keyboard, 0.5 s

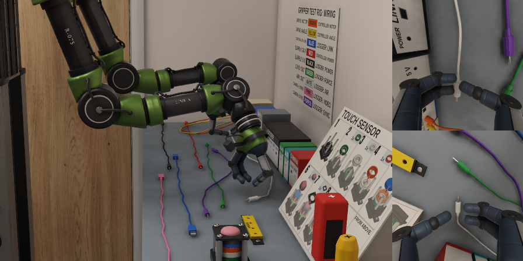R 146 478 1396, 0 100 1, -63 -1 77, 19, tips 0 -19 129, 12 18 131, -12 18 130. L 129 485 1938, 42 90 11, -90 43 -3, 4, tips 0 11 126, 12 -10 130, -12 -11 130. Base. Camera 527, 0 23 97, 100 -1 0

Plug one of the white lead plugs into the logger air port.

R> r6 i1 e27 l1 L> x4
